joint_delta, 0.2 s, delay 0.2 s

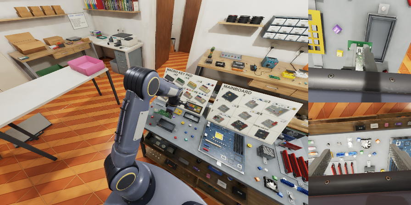R joints 18 -1 -16 91 -17 80 -32, 315 -478 268, 0 0 -100, 0 100 0, 110. L joints -23 39 -22 92 -8 52 101, 505 167 91, 1 0 -100, -100 -1 -1, 11. Torso joints 539. Base. Camera 42 40 695, 60 35 -71, 50 -86 0

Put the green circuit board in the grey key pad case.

R500501500500500500500500 L472512514576490430545490 B500500500
